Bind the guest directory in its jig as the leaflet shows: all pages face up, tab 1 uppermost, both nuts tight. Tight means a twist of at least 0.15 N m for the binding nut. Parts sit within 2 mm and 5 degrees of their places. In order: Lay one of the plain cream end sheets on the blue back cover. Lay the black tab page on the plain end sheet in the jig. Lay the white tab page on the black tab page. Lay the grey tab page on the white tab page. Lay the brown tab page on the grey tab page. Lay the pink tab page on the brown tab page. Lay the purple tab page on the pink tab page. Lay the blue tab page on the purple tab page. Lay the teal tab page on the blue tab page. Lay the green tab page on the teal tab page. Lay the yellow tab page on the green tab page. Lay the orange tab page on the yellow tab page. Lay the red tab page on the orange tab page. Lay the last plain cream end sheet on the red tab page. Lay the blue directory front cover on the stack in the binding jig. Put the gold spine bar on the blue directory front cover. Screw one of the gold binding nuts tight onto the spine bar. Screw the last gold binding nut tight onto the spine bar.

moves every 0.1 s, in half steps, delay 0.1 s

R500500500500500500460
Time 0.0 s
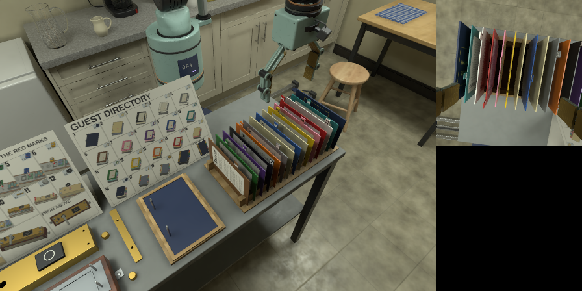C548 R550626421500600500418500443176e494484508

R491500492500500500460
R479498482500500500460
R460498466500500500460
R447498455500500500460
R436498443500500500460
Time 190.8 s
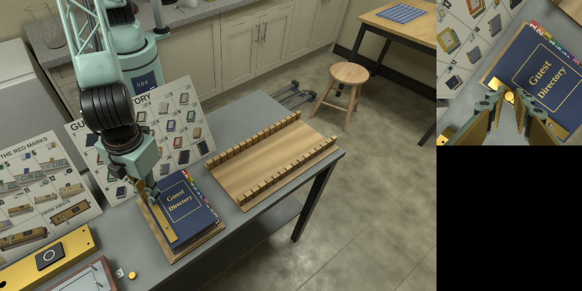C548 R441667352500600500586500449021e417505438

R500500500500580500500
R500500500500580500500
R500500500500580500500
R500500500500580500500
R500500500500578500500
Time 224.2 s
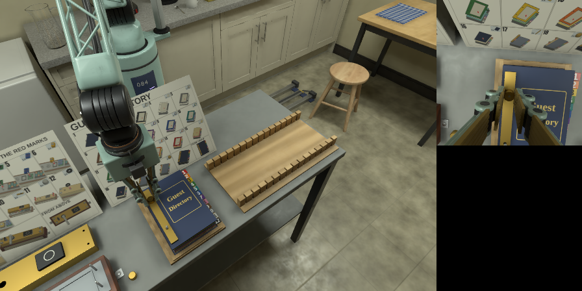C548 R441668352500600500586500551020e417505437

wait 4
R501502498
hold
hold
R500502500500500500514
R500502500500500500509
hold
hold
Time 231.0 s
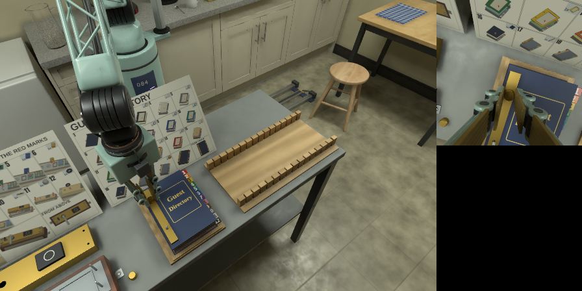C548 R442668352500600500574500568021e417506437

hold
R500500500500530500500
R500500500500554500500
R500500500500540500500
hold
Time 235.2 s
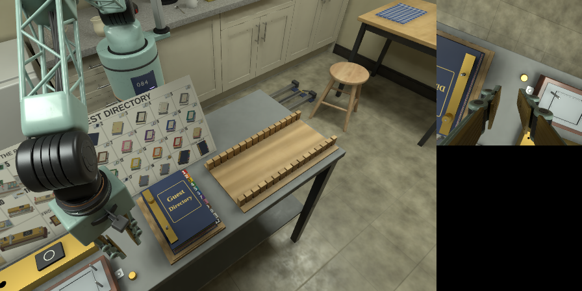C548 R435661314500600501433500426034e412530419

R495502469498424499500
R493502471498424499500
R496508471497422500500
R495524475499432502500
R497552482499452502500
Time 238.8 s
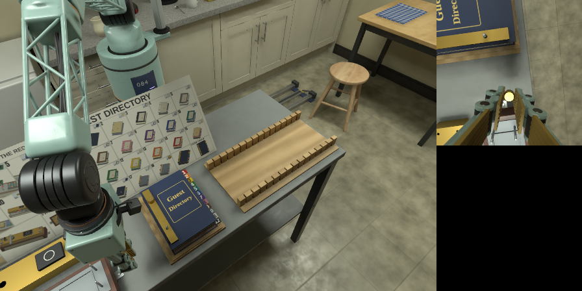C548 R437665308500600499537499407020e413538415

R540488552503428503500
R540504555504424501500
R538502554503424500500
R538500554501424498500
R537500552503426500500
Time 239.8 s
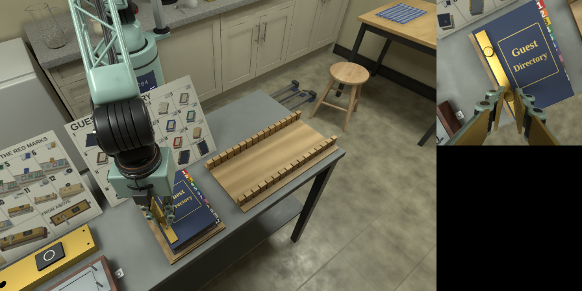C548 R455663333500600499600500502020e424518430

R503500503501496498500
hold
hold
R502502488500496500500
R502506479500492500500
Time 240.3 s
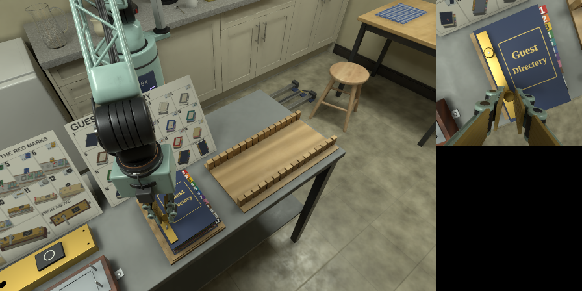C548 R456663334500600500600500509020e424517430

R502510479500494500500
R502512486500496500500
R501512493
R500512497
R500512500
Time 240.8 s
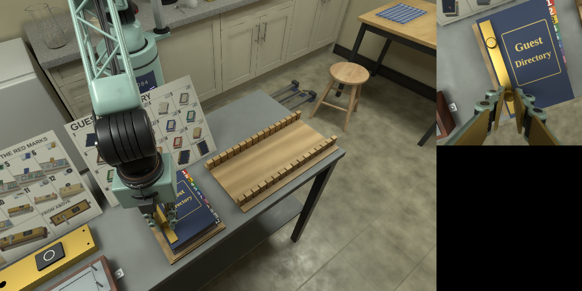C548 R457665330500600501599500514020e425523427

R502512501
hold
R500502500
hold
hold
R500502500500534500500
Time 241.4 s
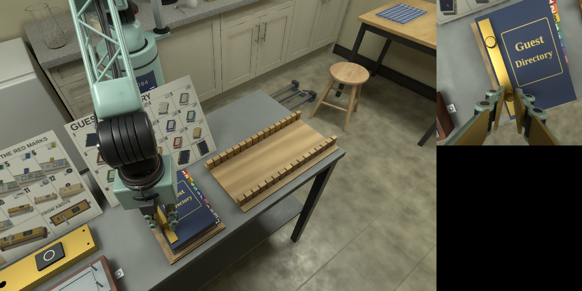C548 R457667330500600500599500514020e425523427

R502502501500568500500
R502502501500580500500
R500502500500580500500
R500502500500580500500
R500502500500580500500
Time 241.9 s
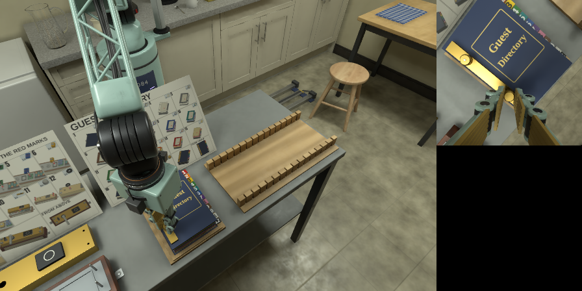C548 R457667330500600500588500453020e425523427

R500502500500580500500
R500502500500582500500
R500502500500580500500
R500502500500580500500
R500502500500580500500
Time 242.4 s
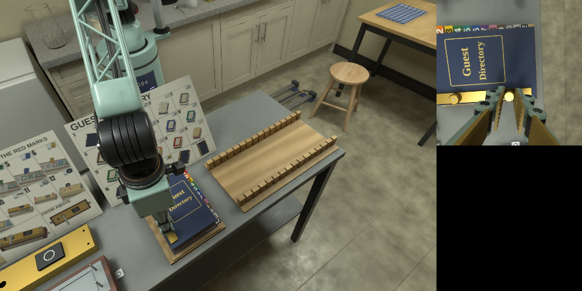C548 R457667330500600500532500405020e425523427

R500502500500580500500
R500502500500580500500
R500502500500580500500
R500502500500580500500
R500502500500580500500
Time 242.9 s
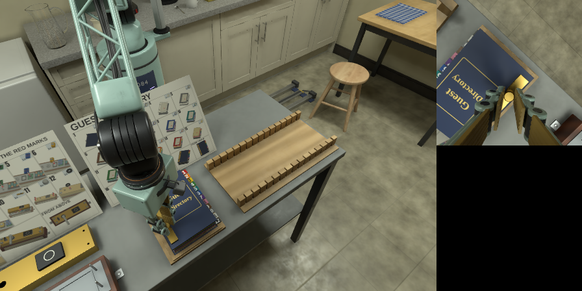C548 R457667330500600500457500410020e425523427

R500502500500578500500
R500502500500578500500
R500502500500580500500
R500502500500580500500
R500502500500580500500
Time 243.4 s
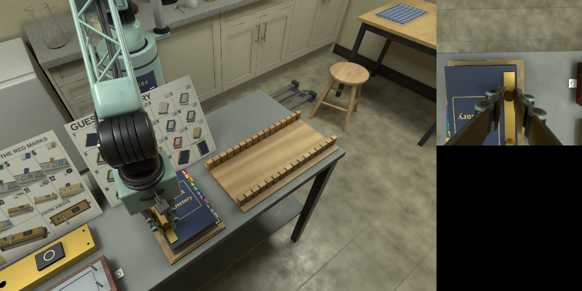C548 R457667329500600500407500463020e425523427

R500502500500580500500
R500502500500580500500
R500502500500580500500
R500502500500580500500
R500502500500578500500
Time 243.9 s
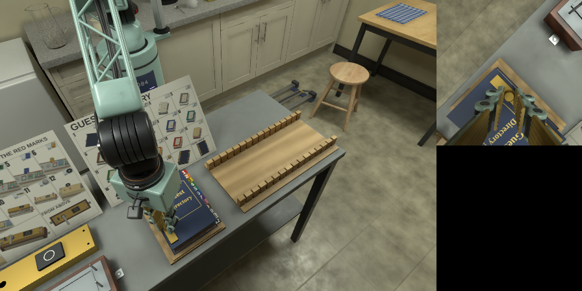C548 R457667329500600500407500538020e425523427

R500502500500578500500
R500502500500580500500
R500502500500580500500
R500502500500580500500
R500502500500580500500
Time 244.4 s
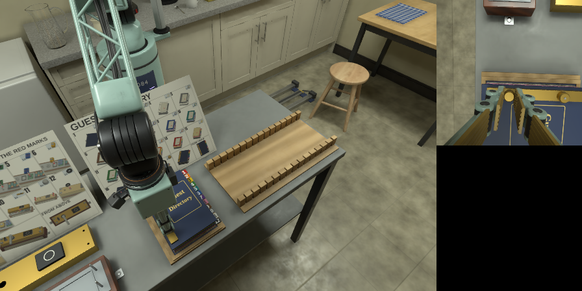C548 R457667330500600500458500591020e425523427

R500502500500580500500
R500502500500580500500
R499502502500580500500
R500502500500580500500
R500502500500578500500
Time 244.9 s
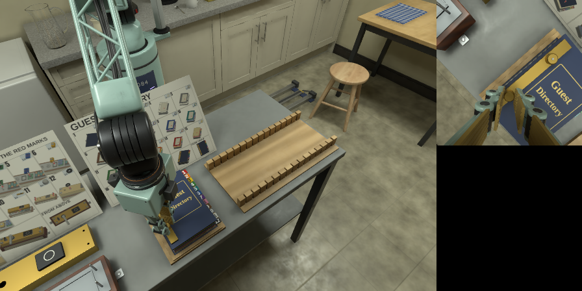C548 R457667330500600500533500594020e425523427

R500502500500578500500
R500502500498580499500
R500502500500574500500
R500502500500546500500
hold
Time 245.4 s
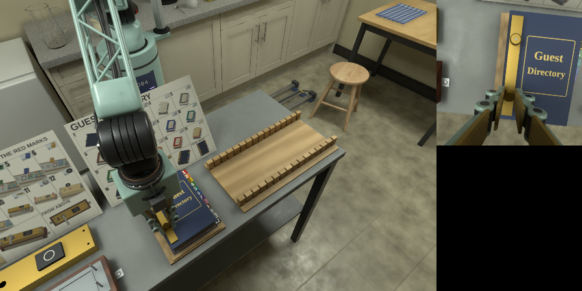C548 R457667330500600500586500550020e425523427

hold
hold
R500502500500500500515
R500502500500500500509
hold
hold
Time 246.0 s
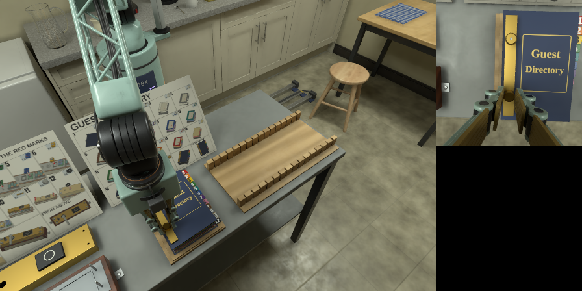C548 R457667330500600500588500548027e425523427

R500500500500480500500
R500500500500448500500
R500500500500426500500
R500498500500420500500
R500498500500422500500
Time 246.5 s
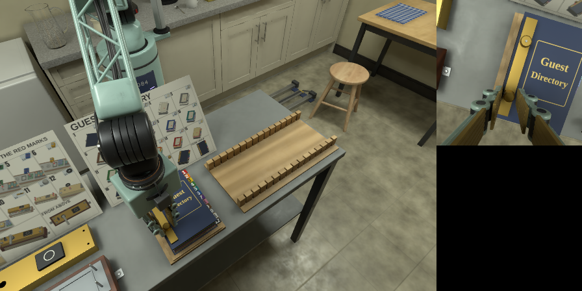C548 R457668330500600500567500574029e425523427

R500500500500422500500
R500500500500420500500
R500500500500420500500
R500500500500420500500
R500500500500420500500
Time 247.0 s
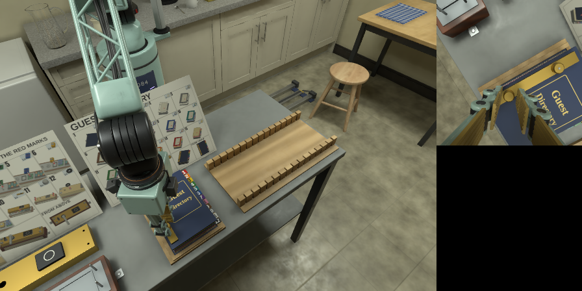C548 R457667330500600500498500600029e425523427

R500500500500422500500
R500498500500422500500
R500500500500420500500
R500500500500420500500
R500500500500420500500
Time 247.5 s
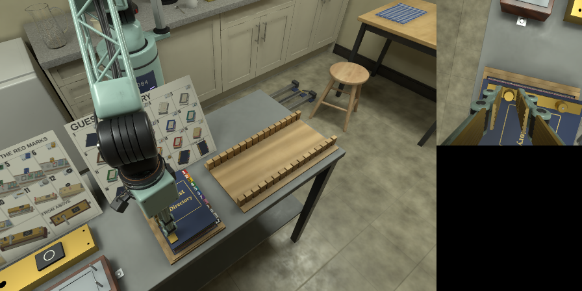C548 R457667330500600500430500572029e425523427

R500500500500422500500
R500500500500420500500
R500500500500420500500
R500498500500420500500
R500500500500420500500
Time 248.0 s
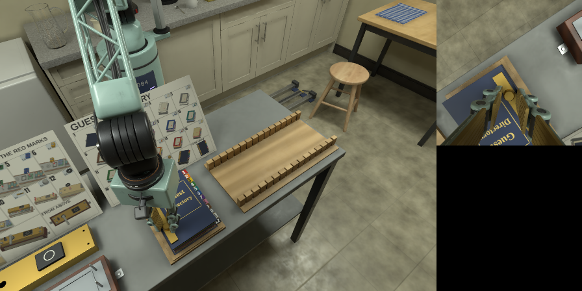C548 R457667330500600500401500511029e425523427

R500500500500422500500
R500500500500422500500
R501500498500420500500
R501500498499420502500
R500500500499420502500
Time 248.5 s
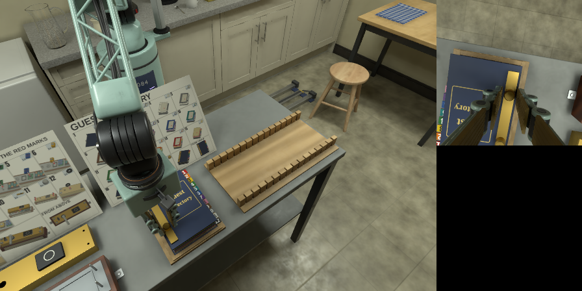C548 R457667330500600500425500434029e425523427

R499498502500420500500
R500500500500420500500
R500500500500422500500
R500500500500422500500
R500498500500420500500
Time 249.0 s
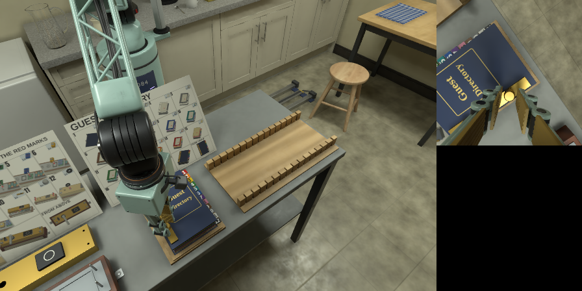C548 R457667330500600500491500400029e425523427

R501500498500420500500
R500500500500422500500
R500500500500420500500
R500500500500420500500
R500500500500422500500
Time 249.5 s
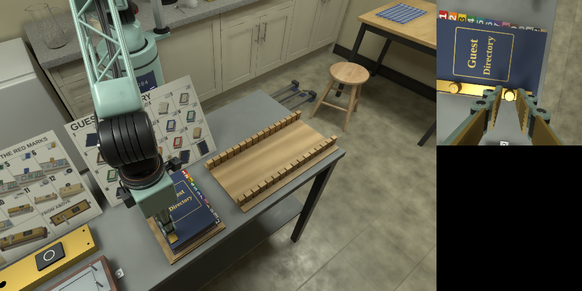C548 R457667330500600500562500422029e425523427

R500500500500420500500
R500498500500420500500
R500498500500422500500
R500500500500420500500
R500500500500438500500
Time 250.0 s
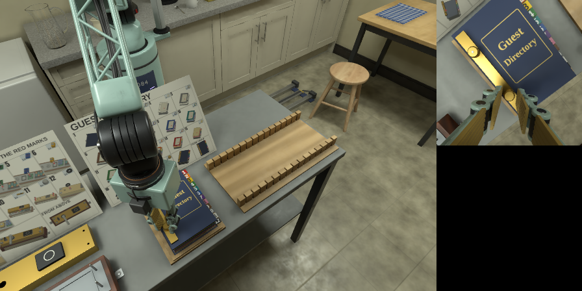C548 R457667330500600500599500485029e425523427

R500500500500472500500
R500500500500494500500
hold
R500500500500502500471
hold
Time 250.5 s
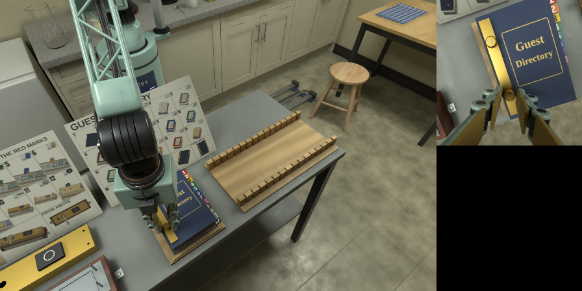C548 R457667330500600500599500514029e425523427

R500500500500500500500
hold
hold
hold
R500500500500518500500
R500500500500550500500
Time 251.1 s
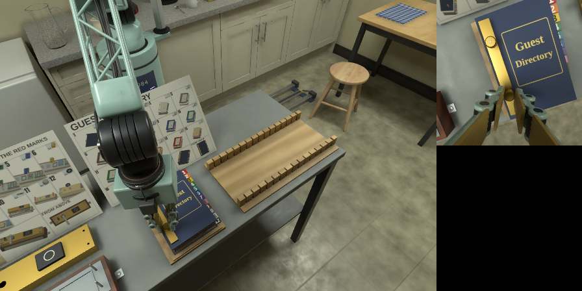C548 R457667330500600500599500514021e425523427

R500500500500572500500
R500500500500580500500
R500500500500580500500
R500500500500580500500
R500500500500580500500
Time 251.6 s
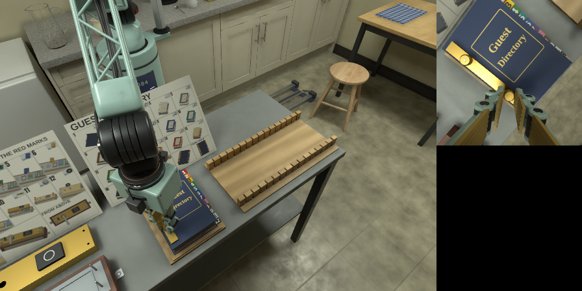C548 R457667330500600500588500453021e425523427

R500500500500580500500
R500500500500580500500
R500500500500578500500
R500500500500578500500
R500500500500580500500
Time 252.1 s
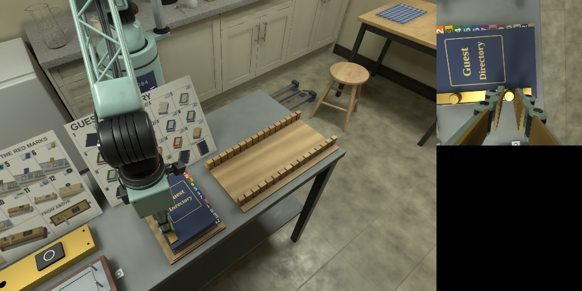C548 R457667330500600500531500405021e425523427

R500500500500580500500
R500500500500580500500
R500500500500580500500
R500500500500580500500
R500500500500580500500
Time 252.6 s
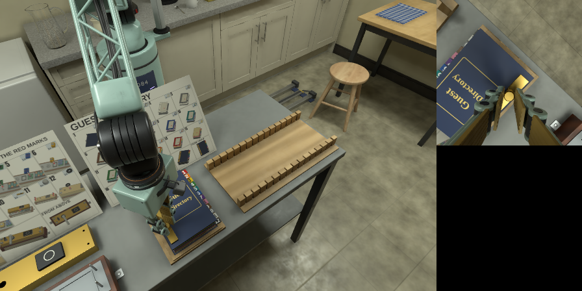C548 R457667330500600500458500409021e425523427

R500500500500580500500
R500500500500578500500
R500500500500580500500
R500500500500580500500
R500500500500580500500
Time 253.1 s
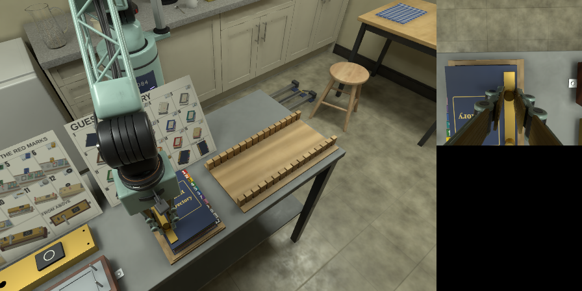C548 R457667330500600500407500464021e425523427

R500500500500578500500
R500500500500578500500
R500500500500580500500
R500500500500580500500
R502500501500580500500
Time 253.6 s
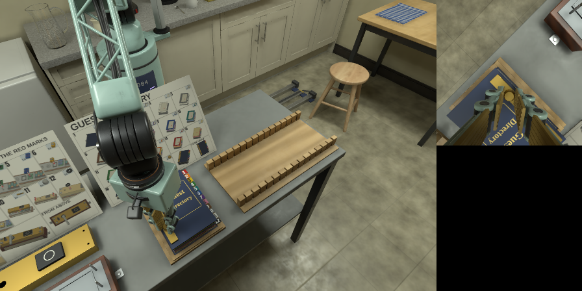C548 R457667330500600500407500538021e425523427

R502500501500580500500
R500500500500580500500
R500500500500578500500
R500500500500580500500
R502500501500580500500
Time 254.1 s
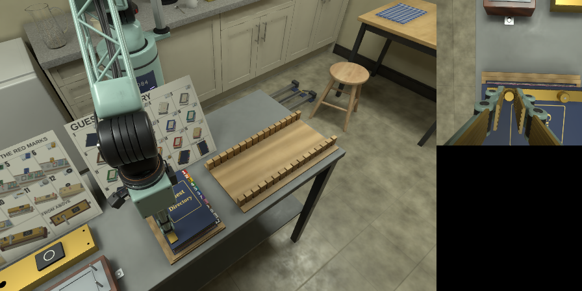C548 R457667330500600500458500591021e425523427

R500500500500580500500
R500500500500578500500
R500500500500578500500
R500500500500580500500
R500500500500580500500
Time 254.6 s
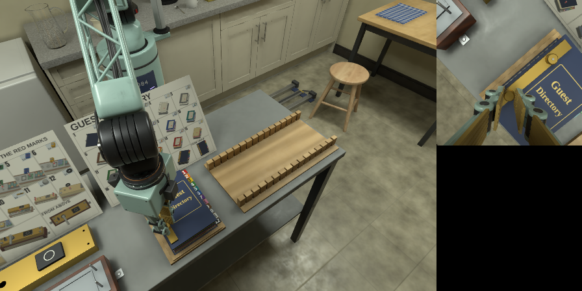C548 R457667330500600500532500595021e425523427

R500500500500580500500
R500500500500580500500
R500500500500562500500
R500500500500530500500
hold
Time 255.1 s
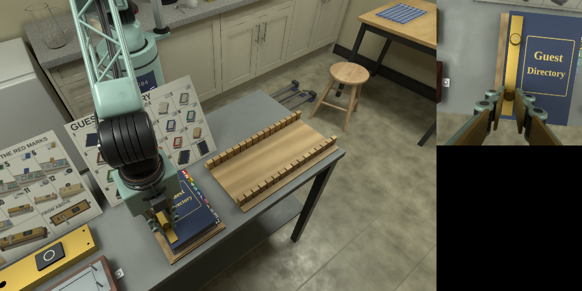C548 R457667330500600500586500551021e425523427

hold
R500500500498500499515
R500500500498500499508
hold
hold
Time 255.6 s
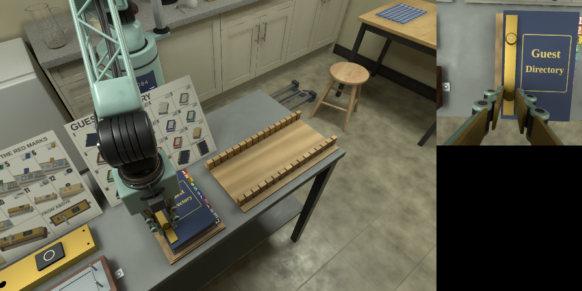C548 R457667330500600499588500548029e425523427

R500500500502494501500
R500500500502466501500
R500500500500436500500
R500500500500422500500
R500500500500420500500
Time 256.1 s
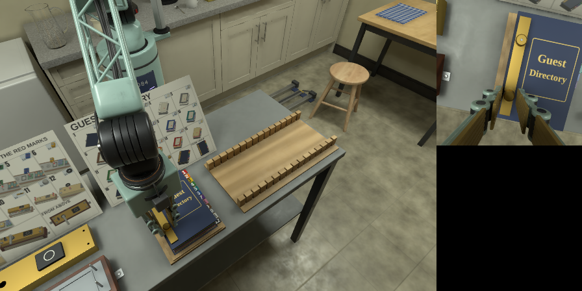C548 R457667330500600500578500562029e425523427

R501502498500420500500
R500498500500420500500
R500500500500420500500
R500500500500420500500
R500500500500420500500
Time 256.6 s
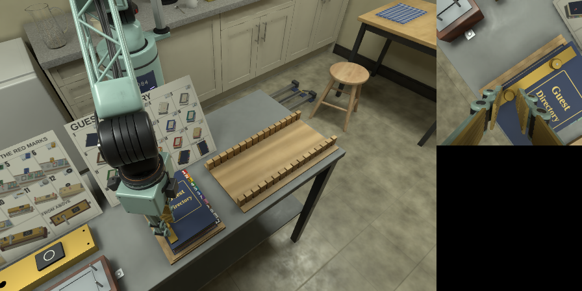C548 R457667330500600500506500600029e425523427

R500500500500420500500
R500500500500422500500
R500500500500420500500
R500500500500420500500
R500500500500422500500
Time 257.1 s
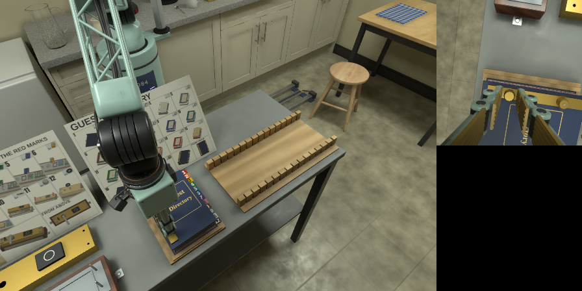C548 R457667330500600500442500581029e425523427

R500500500500420500500
R500500500502420501500
R500500500502420501500
R500500500500420500500
R500500500500422500500
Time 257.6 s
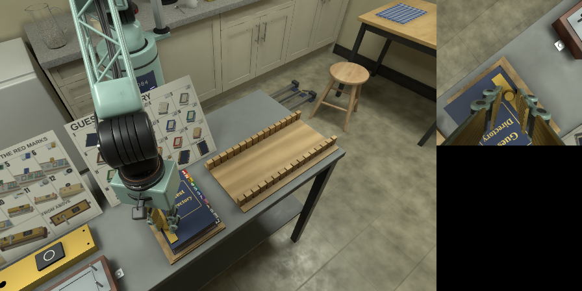C548 R457667330500600500401500511029e425523427

R500500500500422500500
R500500500500422500500
R500500500500420500500
R500500500500420500500
R500502500500420500500
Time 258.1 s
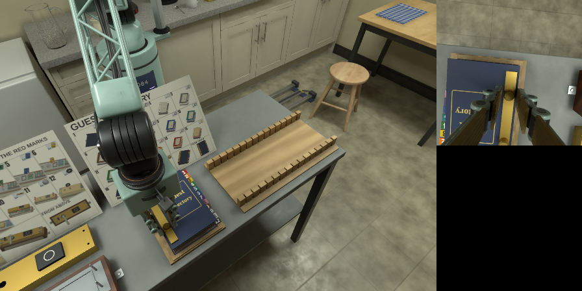C548 R457667330500600500420500440029e425523427

R500500500500420500500
R500500500500420500500
R500500500500422500500
R500498500500422500500
R500500500500420500500
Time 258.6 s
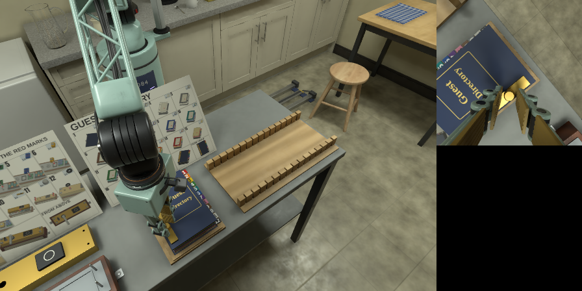C548 R457667330500600500483500401029e425523427

R500500500500420500500
R500500500500420500500
R500500500500420500500
R500500500500420500500
R500500500500422500500
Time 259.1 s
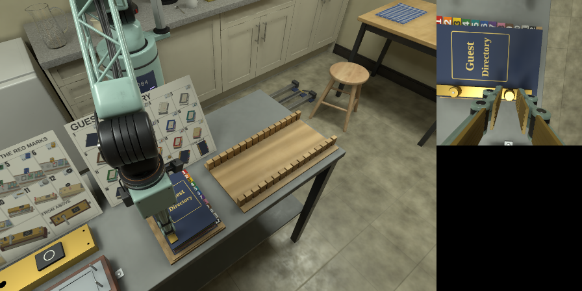C548 R457667330500600500556500417029e425523427

R500500500500422500500
R500500500500420500500
R500500500500420500500
R500500500500420500500
R500500500500426500500
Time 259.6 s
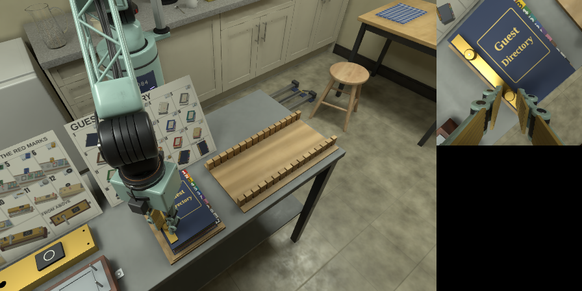C548 R457667330500600500598500478029e425523427

R500500500500454500500
hold
hold
R500500500500502500471
hold
